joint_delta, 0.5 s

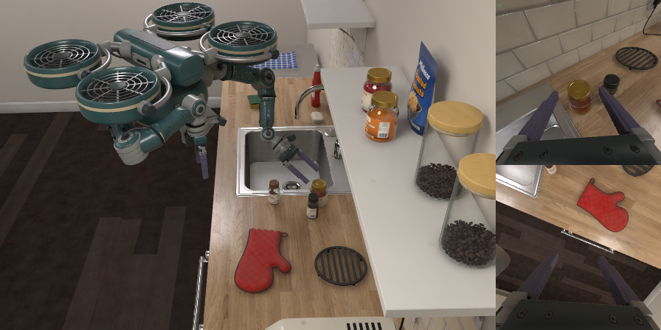R joints 88 32 -72 119 -84 103 25, 272 -86 362, 1 3 -100, 89 -47 -1, 80. L joints 24 67 -83 97 -37 -47 -53, 366 367 129, 82 19 -54, 23 -97 0, 80. Torso joints 820. Camera 1350 -922 1343, -58 56 -59, 71 70 -3

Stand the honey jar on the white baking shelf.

R500500500500500500500500 L512310522157375632629500
